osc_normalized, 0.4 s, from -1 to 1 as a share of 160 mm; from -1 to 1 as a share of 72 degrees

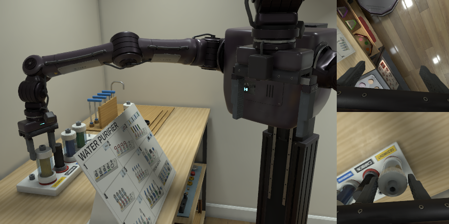R 597 -498 916, 0 0 -100, 99 16 0, 60. L 462 221 1178, 0 0 -100, 0 100 0, 110. Base. Camera 925 478 1363, -64 -70 -32, -73 68 -2

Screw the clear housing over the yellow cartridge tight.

[0.004, -0.005, -0.005, 0.000, 0.003, 0.668, -0.09, 0.000, 0.000, 0.000, 0.000, 0.000, 0.000, -1.00, 0.000, 0.000, 0.000]
